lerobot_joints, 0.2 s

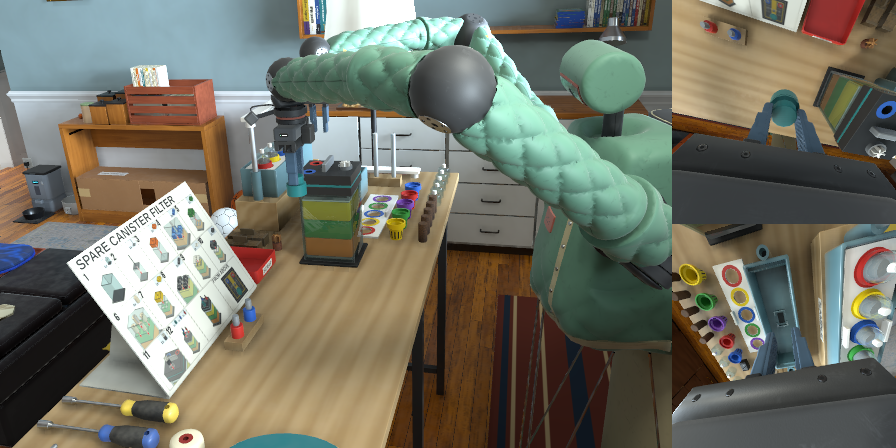R joints -11 121 20 105 -59 87 -49, 646 -536 275, 0 0 -100, 95 -31 0, 22. L joints 131 18 -112 94 -52 82 48, 719 -72 289, 0 0 -100, -30 -95 0, 32. Torso joints 595. Base. Camera 699 1214 717, -4 -92 -39, -100 7 -5
{"right_j1.pos": -11.5, "right_j2.pos": 121.3, "right_j3.pos": 19.6, "right_j4.pos": 105.1, "right_j5.pos": -59.1, "right_j6.pos": 87.0, "right_j7.pos": -49.0, "right_grip.pos": 20, "left_j1.pos": 130.7, "left_j2.pos": 17.7, "left_j3.pos": -111.5, "left_j4.pos": 93.7, "left_j5.pos": -52.0, "left_j6.pos": 82.2, "left_j7.pos": 48.3, "left_grip.pos": 29, "t1.pos": 594.6, "forward.pos": 0.0, "left.pos": 0.0, "turn_left.pos": 0.0}

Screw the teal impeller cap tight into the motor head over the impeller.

{"right_j1.pos": -11.5, "right_j2.pos": 121.3, "right_j3.pos": 19.6, "right_j4.pos": 105.1, "right_j5.pos": -59.1, "right_j6.pos": 87.0, "right_j7.pos": -49.0, "right_grip.pos": 20, "left_j1.pos": 131.7, "left_j2.pos": 14.8, "left_j3.pos": -109.4, "left_j4.pos": 93.4, "left_j5.pos": -50.2, "left_j6.pos": 82.5, "left_j7.pos": 51.5, "left_grip.pos": 24, "t1.pos": 594.6, "forward.pos": 0.0, "left.pos": 0.0, "turn_left.pos": 0.0}
